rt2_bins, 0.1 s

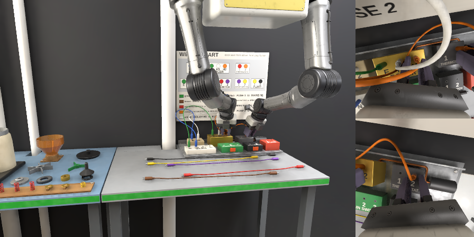R 318 -182 70, 45 16 -88, 33 -94 0, 21. L 320 -52 83, 44 -17 -88, -36 -93 0, 21. Base. Camera -770 379 368, 97 -16 -19, -16 -99 0

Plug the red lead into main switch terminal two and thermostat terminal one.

0 122 126 137 127 129 129 199 123 130 137 129 129 128 199 128 128 128
